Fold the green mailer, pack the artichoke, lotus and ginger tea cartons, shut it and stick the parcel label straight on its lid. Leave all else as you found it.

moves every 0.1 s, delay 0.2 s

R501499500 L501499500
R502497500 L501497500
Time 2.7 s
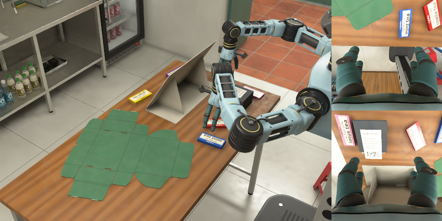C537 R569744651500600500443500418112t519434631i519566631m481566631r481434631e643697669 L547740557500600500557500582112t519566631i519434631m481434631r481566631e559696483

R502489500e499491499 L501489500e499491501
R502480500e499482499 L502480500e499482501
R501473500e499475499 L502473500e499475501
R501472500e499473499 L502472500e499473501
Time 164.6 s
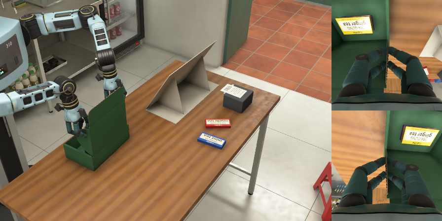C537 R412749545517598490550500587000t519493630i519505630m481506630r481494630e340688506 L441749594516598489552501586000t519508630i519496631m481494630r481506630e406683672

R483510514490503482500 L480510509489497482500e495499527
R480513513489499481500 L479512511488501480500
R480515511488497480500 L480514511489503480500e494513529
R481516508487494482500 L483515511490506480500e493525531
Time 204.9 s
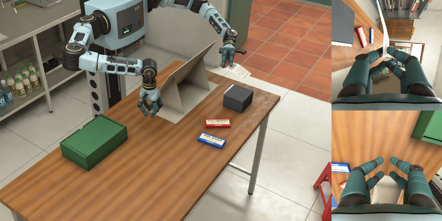C537 R478757590500600500408500540012t519486631i519514631m481514631r481486631e403689593 L572739667483521404497402479000t519506630i519495630m481494630r481504630e540707781

L506433496
L505441497
L503452498
L502470499
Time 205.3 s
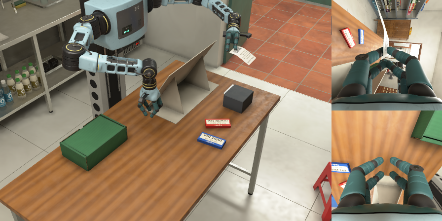C537 R478757590500600500408500540012t519486631i519514631m481514631r481486631e403689593 L574716666483521404497402479000t519506630i519495630m481494630r481504630e541698782

hold
L499496500
hold
hold
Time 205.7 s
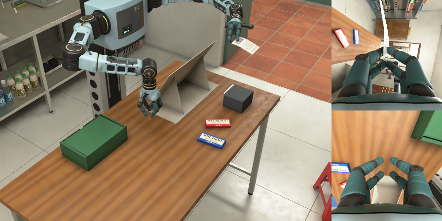C537 R478757590500600500408500540012t519486631i519514631m481514631r481486631e403689593 L575708665482521404497402480000t519506630i519495630m481494630r481504630e541695782

hold
B498496501
B496490502
B493482504
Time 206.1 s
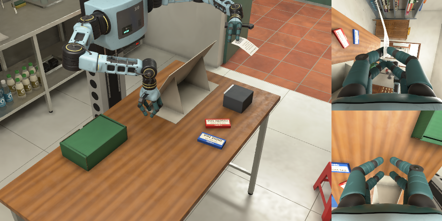C537 R478757590500600500408500540012t519486631i519514631m481514631r481486631e402689593 L575708665483520404497402480000t519506630i519495630m481494630r481504630e541695782

B489475505
B486468507
B484462508
B481456509
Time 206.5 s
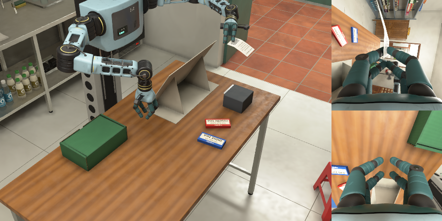C537 R471757585500600500408500539012t519486631i519514631m481514631r481486631e394690587 L566708662484520403498402480000t519506630i519495630m481494630r481504630e530695778

B479451511
B477446512
B476442512
B474439513
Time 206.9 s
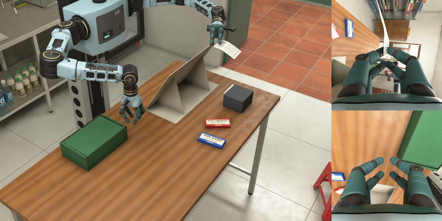C537 R455757575500600500407500536012t519486631i519514631m481514631r481486631e379689574 L548708655487520403498402480000t519506630i519495630m481494630r481504630e509695770

B473437514
B473435514
B473434514
B472434514
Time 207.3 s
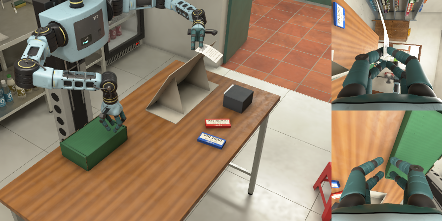C537 R435757561500600500405500532012t519486631i519514631m481514631r481486631e360689557 L525708645491520402499402480000t519506630i519495630m481494630r481504630e481695758

B472436514
B474438514
B475440513
B476443512
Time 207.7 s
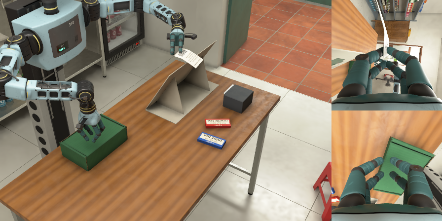C537 R416757546500600501404500528012t519486631i519514631m481514631r481486631e340690539 L501708633495520402500402480000t519506630i519495630m481494630r481504630e453695745

B477447511
B480452510
B482458509
B485464508
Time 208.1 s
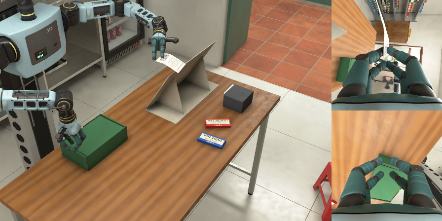C537 R400757533500600501403500524012t519486631i519514631m481514631r481486631e325690523 L482708623499521402501402479000t519506630i519495630m481494630r481504630e431695733

B487470507
B490477505
B493484503
B497492502
